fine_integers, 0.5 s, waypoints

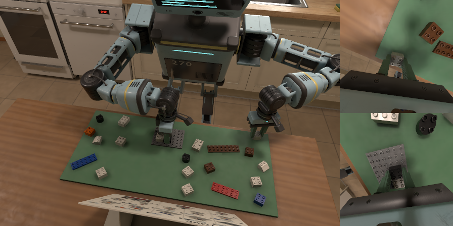R 455 -55 37, 0 1 -100, 100 0 0, 31. L 367 309 31, -1 0 -100, 27 -96 0, 31. Base. Camera 1080 52 843, -68 -11 -72, -17 99 1
45475,-5537,3702,-22144,-22250,-100,3053,36683,30881,3081,-31098,-4325,89,3053,0,0,0

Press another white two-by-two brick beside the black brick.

45545,-5602,4306,-22144,-22250,-100,4653,38325,25071,5821,-30357,-8098,79,1613,-5,-9,1
